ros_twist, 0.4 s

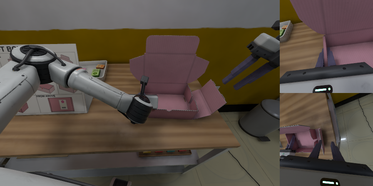R 539 -279 893, 3 31 -95, -16 -94 -31, 40. L 523 83 763, 78 12 -61, 15 -99 1, 9. Base. Head 12 46. Camera 147 16 1171, 68 14 -72, 20 -98 0

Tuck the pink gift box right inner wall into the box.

right_twist: {linear: {x: 0.041, y: -0.058, z: -0.062}, angular: {x: 0.30, y: -0.25, z: 0.58}}
right_gripper: {position: 0.047}
left_twist: {linear: {x: 0.000, y: 0.000, z: 0.000}, angular: {x: 0.00, y: 0.00, z: 0.00}}
left_gripper: {position: 0.000}
cmd_vel: {linear: {x: 0.000, y: 0.000}, angular: {z: 0.000}}
head: {pan: 0.00, tilt: 0.00}
